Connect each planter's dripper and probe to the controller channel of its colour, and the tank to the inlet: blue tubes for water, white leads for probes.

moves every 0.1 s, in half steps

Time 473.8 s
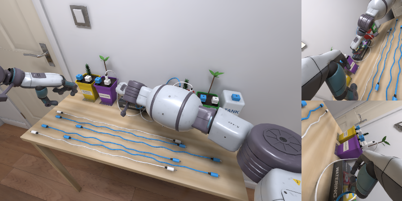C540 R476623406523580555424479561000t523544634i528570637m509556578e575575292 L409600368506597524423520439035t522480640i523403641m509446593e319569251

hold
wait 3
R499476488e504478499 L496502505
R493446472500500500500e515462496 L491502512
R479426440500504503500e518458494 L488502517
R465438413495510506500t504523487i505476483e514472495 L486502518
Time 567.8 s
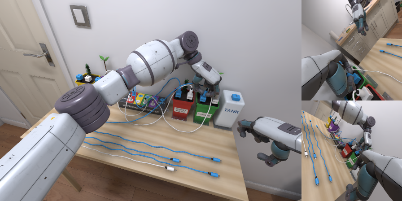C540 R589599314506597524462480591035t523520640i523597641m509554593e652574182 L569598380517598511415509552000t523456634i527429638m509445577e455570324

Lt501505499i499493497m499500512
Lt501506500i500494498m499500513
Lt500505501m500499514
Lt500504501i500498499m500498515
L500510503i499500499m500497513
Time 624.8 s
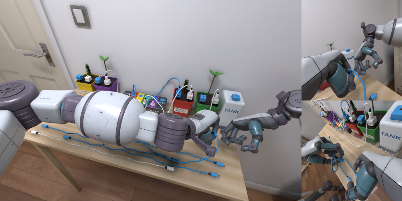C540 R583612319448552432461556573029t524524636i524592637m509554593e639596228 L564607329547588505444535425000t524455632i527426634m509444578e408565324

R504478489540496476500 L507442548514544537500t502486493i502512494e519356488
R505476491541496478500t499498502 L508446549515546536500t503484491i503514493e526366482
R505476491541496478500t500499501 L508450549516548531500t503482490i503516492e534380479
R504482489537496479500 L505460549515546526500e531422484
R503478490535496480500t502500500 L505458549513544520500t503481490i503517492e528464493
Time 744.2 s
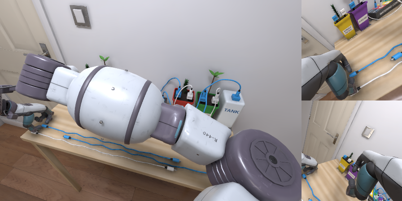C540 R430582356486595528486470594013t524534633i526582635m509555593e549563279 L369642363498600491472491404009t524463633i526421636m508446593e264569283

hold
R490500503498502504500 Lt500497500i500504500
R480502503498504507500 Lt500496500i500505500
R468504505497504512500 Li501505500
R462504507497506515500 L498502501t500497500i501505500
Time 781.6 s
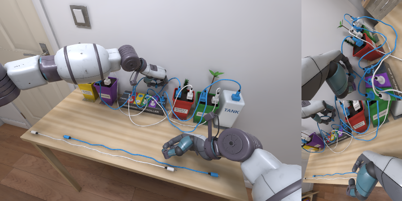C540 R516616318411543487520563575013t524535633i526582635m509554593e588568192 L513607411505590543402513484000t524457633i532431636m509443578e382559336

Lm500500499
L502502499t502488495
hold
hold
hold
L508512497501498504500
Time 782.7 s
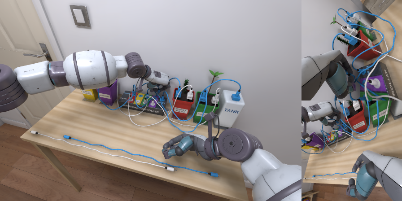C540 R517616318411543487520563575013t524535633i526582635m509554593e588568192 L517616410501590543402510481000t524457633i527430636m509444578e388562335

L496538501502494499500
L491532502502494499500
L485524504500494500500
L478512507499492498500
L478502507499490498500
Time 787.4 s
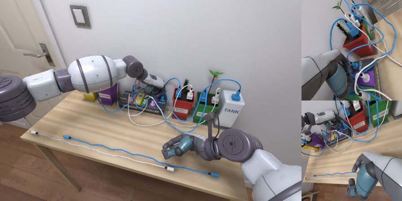C540 R516616317411543487520563575013t524535633i526582635m509554593e588568192 L512627409500599517405505471000t522457632i528429637m509444578e391571335

L501498502
L500496500500500500500
L500496500
Lt505477488i505523484
hold
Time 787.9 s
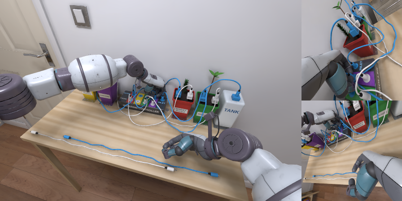C540 R516616318411543487520563575013t524535633i526582635m509554593e588569192 L512626409499599517404504471000t523457633i527430637m509444579e391570335

Lt505476487i505524483
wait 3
Lt504477488i505523485
Lt504481490i504520487m500500499
Lt503485493i503516490m500499498
Lt503487494i503514491
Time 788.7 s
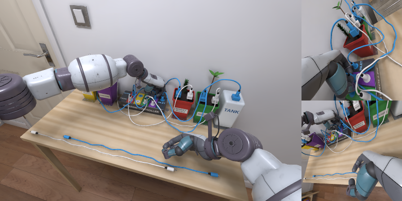C540 R516616318411543487520563575013t524535633i526582635m509554593e588569192 L512626409499599517405504471000t523457633i528430637m509444578e391569335

R497498502502500499500 Li501513492m501500500
R489492506507498492500 Lt501494497i498507495m500502505
R479482512512496486500 Lt501502499i499496497m500503512
R469476516514492479500e501482517 Lt501506500i499491498m500501510
R465474520517492476500e498478527 L501490494t501506501i499490499m500500509
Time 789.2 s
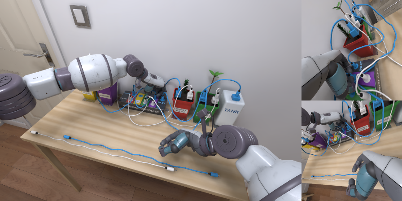C540 R513614320415551488523556579013t524535633i526582635m509554593e587567195 L512626409499599517404504471002t524459633i527426635m509446586e391569335

R462472519519492475500 L503468478t501506501m500499510
R464472518519492475500 L500438462t501505501i500498501m499499509
R464470518518490474500 L494406444m499499507e458438505
R462470517518490474500 L476396433500498500500t500501500i500501500m500500501e441426505
R461470518520492474500 L448406429499492498500t500499500m500501498e412426505
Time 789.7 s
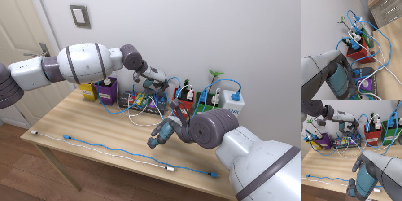C540 R504607325430571491527537589013t524535633i526582635m509554593e587562202 L511609399499598517405504470013t525465634i526420636m508445597e383558336

R461474518519492475500 L418434434496484498500t500498500e387440502
R460472521519492475500 L395466443493476498500t500498500m500501497e374450497
R462474519518490474500 L381494445493470498500m500500498
R461474518519490475500 L375506447493466498500
R461474518519492475500 L377506446493466498500
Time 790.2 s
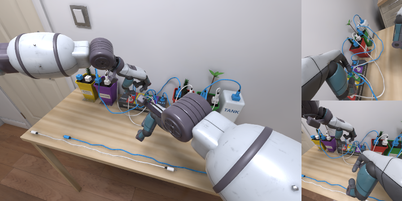C540 R495601330448585500525516595013t524535633i526582635m509554593e585557211 L485601383498599514413506451010t525463634i526420635m508446593e352546334

R462476517519492475500 L375506447492466499500e379484475
R462474517518490474500 L374508446492466499500e388484470
R462474517518490474500 L375506447493464498500e389486465
R461476518519492475500 L375508447493464498500e392498462
R462476519519492475500 L374506449493466498500e396500457
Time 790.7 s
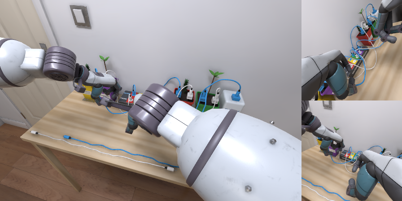C540 R487595335467594511519495598013t524535633i526582635m509554593e582551221 L454603369498600509432505427010t525463634i526420635m508446593e322544327

R461476518519490475500 L375506447492466499500e398500453
R461476515518490474500 L374508446492466499500e399508449
R462476517520492474500 L375508447494464499500e404510445
R462478517520492474500 L374510449494464499500e405514440
R461478518519492475500 L379520449493466501500e409518439
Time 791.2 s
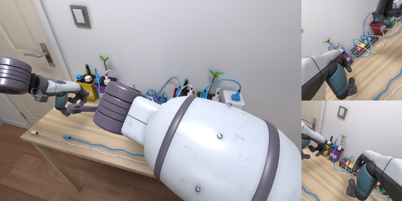C540 R478589340487596526508475597013t524535633i526582635m509554593e577545233 L423604356499600504457503410010t525463634i526420635m508446593e296546313

R461476518518490474500 L388544453493470501500e419532441
R461478518518490474500e472470545 L409576462494476499500e434540455
R462480517519492475500e470470543 L444608477496484501500e463548478
R467480516518492478500 L475616491e489546499
R474486512514494482500 L496602498
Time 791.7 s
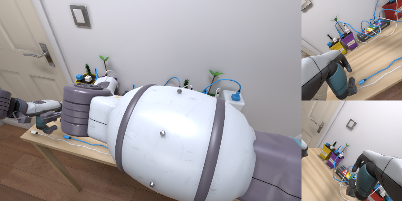C540 R469583345506591540494460591013t524535633i526582635m509554593e570538244 L404624347500600500474500404010t525463634i526420635m508446593e283556303

R485492509507496487500 L500570500
R491492505505498494500 L500532500
hold
hold
hold
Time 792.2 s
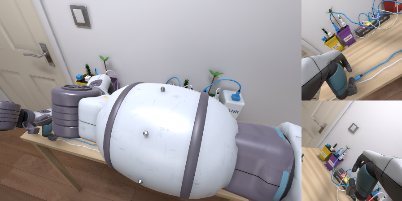C540 R467581346510589544490457590013t524535633i526582635m509554593e568536247 L404633347500600500474500404010t525463634i526420635m508446593e283560304

hold
hold
hold
L500498500
hold
hold
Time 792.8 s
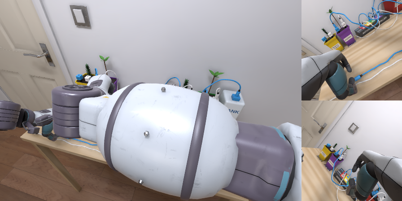C540 R467581346510589544490457590013t524535633i526582635m509554593e568536247 L404633347499600500474500404010t525463634i526420635m508446593e283560304

hold
L501516502
L502532503
L501542504499500498500e506512505
L500540503
L500530500
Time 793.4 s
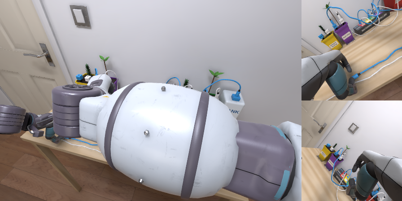C540 R467581346510589544490457590013t524535633i526582635m509554593e568536247 L404639348500600500474500404010t525463634i526420635m508446593e284562305

L499522498
hold
hold
Lt499500500
L500502500
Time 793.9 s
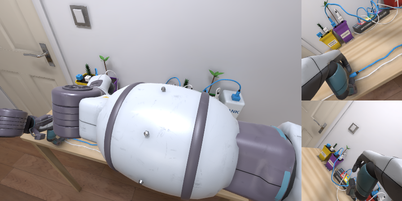C540 R467581346510589544490457590013t524535633i526582635m509554593e568536247 L404642348500600500474500404010t525463633i526420635m508446593e284564305

hold
R494500499500500503500 Lt499498500i500504500
R487502500498500507500 Lt500496500i501505500
R476502498494500512500 Li501505500
R469504499494500518500 Li501505500
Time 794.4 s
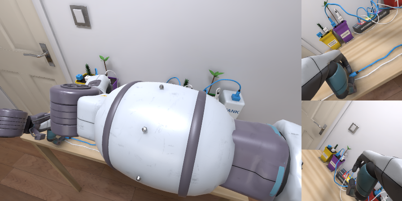C540 R463582346505591542492458591013t524535633i526582635m509554593e568536248 L404642348500600500474500404005t524460633i527425636m508446593e284564306

R463502498493500521500 Lt500497500i500505500
R463502498492500522500 Li500505500
R462502500492500522500e492506516 Lt500497500i500505500
R460504498492500522500e489502516 Lt500501500i500501499
R460504498492500522500 Lt501493497i502507496m500500498
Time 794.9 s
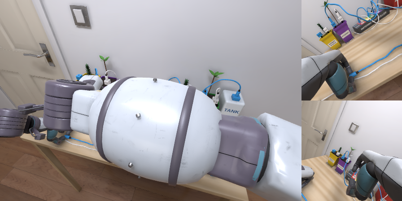C540 R453583345488593535500464593013t524535633i526582635m509554593e566538252 L404642348500600500474500404001t524459633i527430636m508446593e284564306

R463504498492500522500 Lt502487494i503513493m500501496
R463504498492500522500 L501484502500502500500t502482492i503517491
R462504497493500521500 L503454500497502500500m500500496e492476493
R462504497493500521500 L507432502486504495500t502483492i502516490m501500496e490464490
R462502497494498522500 L514434502467510487500m501500496e495464491
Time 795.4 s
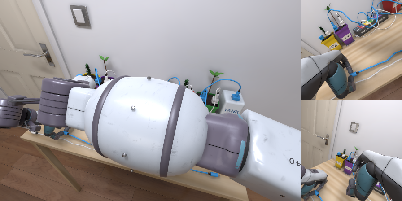C540 R442583344471591529506471596013t524535633i526582635m509554593e564541257 L405633348502600493471494404000t524457633i527431636m509446587e283560305

R463506498492500522500 L521448504452514484500m500500496
R462504500492500522500 L525456506447516481500m500500496
R460506498492500522500e491514517 L526468505447516481500
R462508497493500523500 L528474503446516479500m500500496
R462512500493500521500 L528476503446516479500
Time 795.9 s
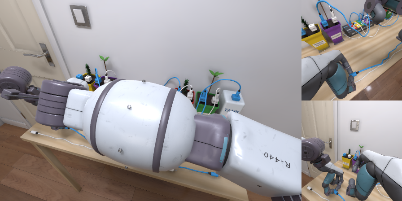C540 R432584343454585523511479597013t524535633i526582635m509554593e562546261 L412623347513585450455460420000t524457633i527431636m509446581e286558307

R463524501493500521500 L527478502447516481500
R465536504495498516500 L528480503447516481500m500498498
R476544506497500510500e490534520 L528482501447516481500e548528539
R486546508498500504500e494528515 L528482501450516481500
R491540507e494524512 L524482499456514483500
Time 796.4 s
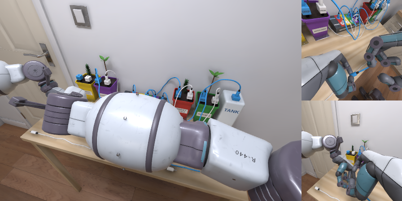C540 R425594344446582520512484598013t524535633i526582635m509554593e560554266 L419616345515553416437439451000t524457633i527431636m509444579e296564315

R495548509e496532511 L517490499469510489500
R497560515e494540512 L507496499484504495500
R499568516e497546510
R500560513e496540508
R501538507
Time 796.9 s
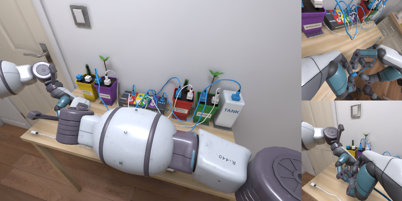C540 R424608348446582520512484598013t524535633i526582635m509554593e559564269 L420615345514543411434437459000t524457633i527431636m509444579e300568318

hold
R500504500 L500500500
hold
R500500500
hold
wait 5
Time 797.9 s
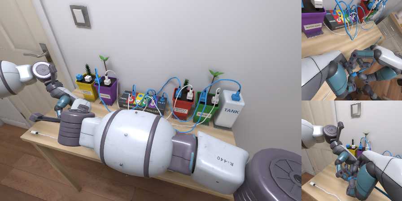C540 R424609348446582520512484598013t524535633i526582635m509554593e559566269 L420615345514543411434437459000t524457633i527431636m509444579e300567318

hold
hold
hold
hold
hold
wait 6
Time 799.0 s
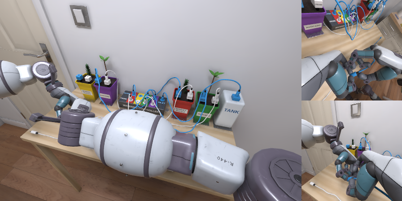C540 R424609348446582520512484598013t524535633i526582635m509554593e559566269 L420615345514543411434437459000t524457633i527431636m509444579e300567318

hold
hold
hold
R499504496506506498500
R499506488510512497500
R498510484513516497500
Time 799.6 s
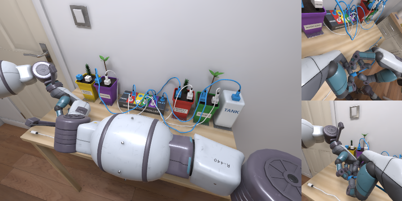C540 R424610347448581526517479596013t524535633i526582635m509554593e558567270 L420615345514543411434437459000t524457633i527431636m509444579e300567318

R497508487513516497500
R497506492509510498500
hold
R500502500
hold
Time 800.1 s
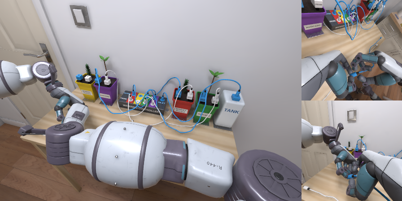C540 R424611346450580534522474594013t524535633i526582635m509554593e556571272 L420615345514543411434437459000t524457633i527431636m509444579e300567318

hold
Rm500500501
hold
hold
R500502500501502502500
R494506499509506508500t500503500i500497500e497522502
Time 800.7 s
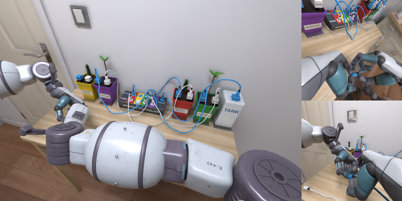C540 R424611346450580534523474594013t524535633i526582635m509554593e557572272 L420615345514543411434437459000t524457633i527431636m509444579e300567318

R490512500517512512500t500505500i500496500
R488514501513510510500t500504500
R491510502i500496500
R494504502t500501500i500496500
Rt500501500i500496500
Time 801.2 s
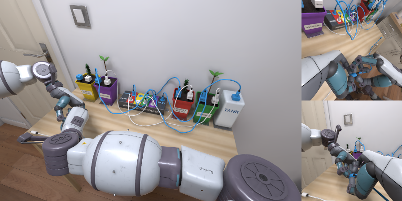C540 R422613346448574542529469590006t524539633i526577635m509554592e555578273 L420615345514543411434437459000t523457633i527431636m509444579e300568318

Rt500502500i500496500m500500501
Rt500503500i500496500
R498504501t500504500i500496500
Rt500499500i500496500
Rt501504498i501496498m500499500
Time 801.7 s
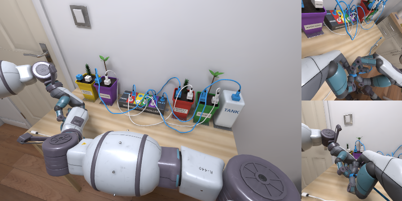C540 R422613346448574543530469590002t524541634i527572636m509554592e555579273 L420615345514543411434437459000t523457633i527431636m509444579e300568318

Rt502513494i503488494m500500497
Rt503522489i504481488m500500496
Rt503524488i504479487m500500496
R497500500t503523488m500500496
Rm500500496
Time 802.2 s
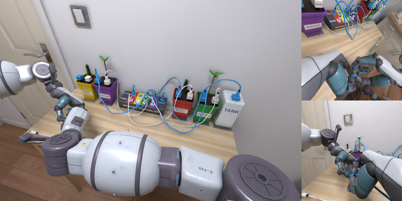C540 R422613347448574543530469590000t524543632i527571635m509555589e555579273 L420615345514543411434437459000t523457633i527431636m509444579e300568318

Lt503487494i503513493
Rm500500496 L500500500t501496498i501505498
L500502500t500501500i499500500
L498502501i498499500
Rt503521489m500500496 Lt500501500
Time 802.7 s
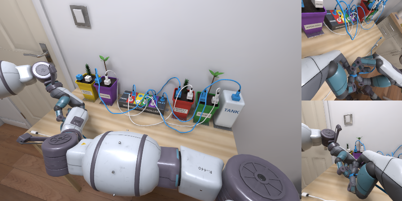C540 R422613346448574543530469590000t524543632i527571635m509557587e555579273 L420615345514543411434437459001t523459633i527430636m509444579e300568318

Rt503517492i504483490 L495504504i500498500
Rt502514494i502487493 L489508509t500503499i500497499
Rt502511496i502490495m500500496 L481512518t500507499i499491499m500501504
L472514527t500510500i498489499m500500507
L470510536t501506501i499492500m500500507
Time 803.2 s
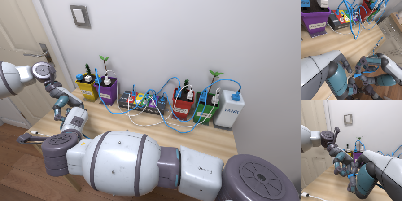C540 R422613346448574543530469590001t524543633i527571635m509558583e555579273 L416617348514543411434437459011t524465632i526422635m509445582e299569318

L472506539t501501501m500500508
L484502525t500498500m500500507
Lt500498500m500501506
hold
hold
